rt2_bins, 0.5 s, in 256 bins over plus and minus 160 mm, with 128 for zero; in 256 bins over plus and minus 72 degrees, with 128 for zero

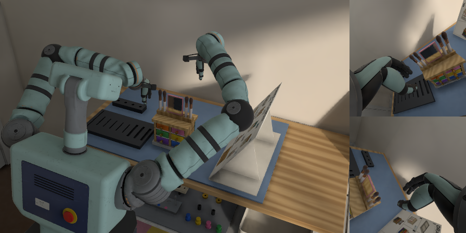R 620 -177 1152, 8 4 -100, 90 43 9, 26, tips 13 20 104, 20 59 105, 5 59 105. L 505 -7 1059, 10 -5 -99, -96 -26 -9, 26, tips 12 -20 104, 20 -59 106, 5 -59 105. Base. Camera -512 -576 1799, 75 33 -58, 41 -91 2

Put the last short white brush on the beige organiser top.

1 128 128 128 128 128 128 172 128 128 128 128 128 128 128 128 128 128 128 128 128 128 128 172 128 128 128 128 128 128 128 128 128 128 128 128
